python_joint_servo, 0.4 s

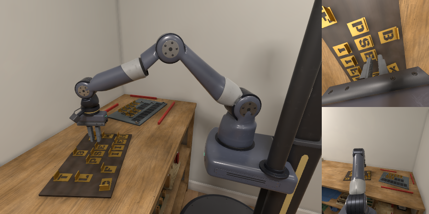R joints -21 59 51 0 70 94, 624 213 53, 0 -1 -100, 96 29 0, 17. Torso joints 503. Base. Camera 161 730 468, 29 -88 -39, -95 -32 1
arm.servo_j([-0.363, 1.030, 0.892, -0.005, 1.222, 1.643])
arm.gripper.move(0.017)
torso.move(0.503)
base.move(0.000, 0.000, 0.000)

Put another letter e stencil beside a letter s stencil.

arm.servo_j([-0.359, 1.058, 0.901, 0.003, 1.182, 1.628])
